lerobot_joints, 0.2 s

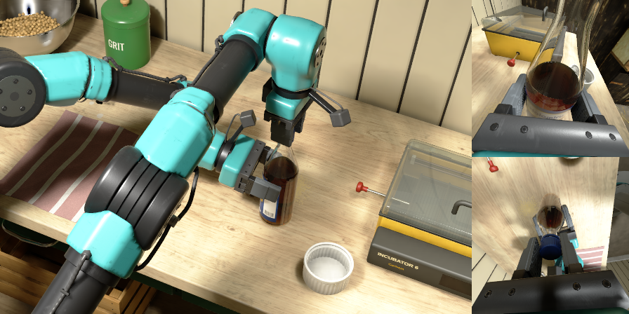R joints -18 55 43 -19 88 -85, 784 -127 235, 1 0 -100, -97 -25 -1, 31. L joints -13 60 66 86 43 57, 784 -124 107, 39 -91 -17, -92 -39 0, 65. Camera -27 -718 1190, 53 46 -72, 69 -72 5
{"right_j1.pos": -18.1, "right_j2.pos": 54.7, "right_j3.pos": 43.3, "right_j4.pos": -19.0, "right_j5.pos": 88.2, "right_j6.pos": -84.6, "right_grip.pos": 33, "left_j1.pos": -13.2, "left_j2.pos": 60.4, "left_j3.pos": 65.8, "left_j4.pos": 85.8, "left_j5.pos": 43.4, "left_j6.pos": 56.9, "left_grip.pos": 69}

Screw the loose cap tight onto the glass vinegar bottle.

{"right_j1.pos": -18.0, "right_j2.pos": 54.5, "right_j3.pos": 44.2, "right_j4.pos": -19.2, "right_j5.pos": 87.6, "right_j6.pos": -58.2, "right_grip.pos": 0, "left_j1.pos": -13.1, "left_j2.pos": 60.3, "left_j3.pos": 65.8, "left_j4.pos": 85.9, "left_j5.pos": 43.4, "left_j6.pos": 56.7, "left_grip.pos": 59}
